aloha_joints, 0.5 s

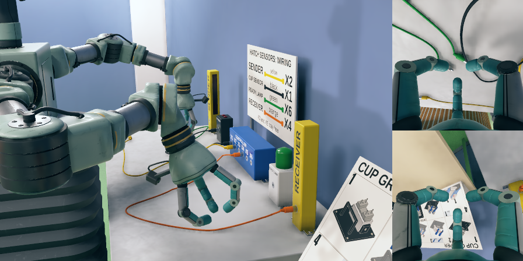R joints 77 78 -76 130 96 -105 56, 435 -412 139, 39 -19 -90, 82 51 25, 34, tips 0 -25 133, 21 12 133, -21 12 132. L joints 100 57 -121 73 -106 86 -68, 519 495 57, -3 5 -100, 56 -83 -6, 33, tips 0 24 133, 22 -13 132, -21 -13 133. Torso joints 396. Base. Camera 253 -1175 530, 18 95 -27, 98 -20 -3
[1.741, 0.999, -2.107, 1.276, -1.841, 1.502, -1.187, 0.23, 0.000, 0.024, 0.133, 0.022, -0.013, 0.132, -0.021, -0.013, 0.133, 1.336, 1.362, -1.329, 2.273, 1.675, -1.828, 0.980, 0.24, 0.000, -0.025, 0.133, 0.021, 0.012, 0.133, -0.021, 0.012, 0.132, 0.396, 0.000, 0.000, 0.000]

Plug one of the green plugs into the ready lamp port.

[1.656, 0.970, -2.066, 1.045, -1.758, 1.447, -1.374, 0.13, 0.000, 0.017, 0.130, 0.013, -0.007, 0.128, -0.011, -0.006, 0.129, 1.335, 1.361, -1.328, 2.272, 1.674, -1.826, 0.979, 0.24, 0.000, -0.025, 0.133, 0.022, 0.012, 0.133, -0.022, 0.012, 0.132, 0.396, 0.000, 0.000, 0.000]
